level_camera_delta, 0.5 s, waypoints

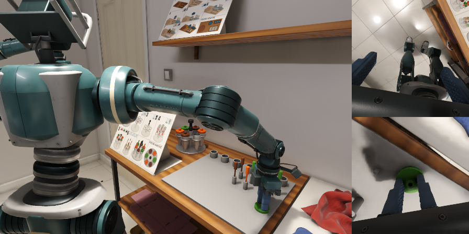R 294 478 571, -1 100 0, -2 0 -100, 24. L -529 122 908, 0 100 0, 100 0 -8, 110. Base. Camera 511, 0 28 96, 100 1 0

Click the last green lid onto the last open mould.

R497494502500499500476
